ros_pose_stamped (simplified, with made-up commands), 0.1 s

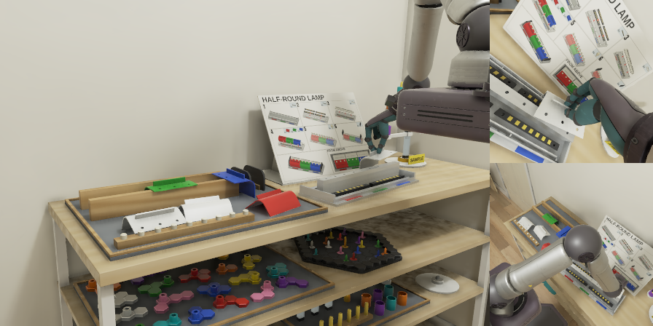R 510 -222 100, -1 -5 -100, 98 20 -2, 0, tips 15 39 124, 23 53 125, 7 54 124, -11 43 56, -22 42 51. Base. Camera -448 905 369, 82 -53 -22, -54 -84 1
pose: {position: {x: 0.5100, y: -0.2216, z: 0.1001}, orientation: {x: 0.634, y: 0.773, z: -0.022, w: 0.015}}
gripper: {position: 0.0000}
thumb: {thumb_x: 0.0150, thumb_y: 0.0389, thumb_z: 0.1241}
index: {index_x: 0.0234, index_y: 0.0530, index_z: 0.1255}
middle: {middle_x: 0.0066, middle_y: 0.0536, middle_z: 0.1244}
ring: {ring_x: -0.0106, ring_y: 0.0431, ring_z: 0.0562}
little: {little_x: -0.0222, little_y: 0.0416, little_z: 0.0507}
base: {forward: 0.0000, left: 0.0000, turn_left: 0.000}

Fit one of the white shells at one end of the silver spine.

pose: {position: {x: 0.5106, y: -0.2213, z: 0.0983}, orientation: {x: 0.635, y: 0.772, z: -0.021, w: 0.014}}
gripper: {position: 0.0002}
thumb: {thumb_x: 0.0163, thumb_y: 0.0510, thumb_z: 0.1200}
index: {index_x: 0.0220, index_y: 0.0462, index_z: 0.1228}
middle: {middle_x: 0.0055, middle_y: 0.0471, middle_z: 0.1209}
ring: {ring_x: -0.0107, ring_y: 0.0433, ring_z: 0.0561}
little: {little_x: -0.0219, little_y: 0.0416, little_z: 0.0506}
base: {forward: 0.0000, left: -0.0002, turn_left: -0.001}
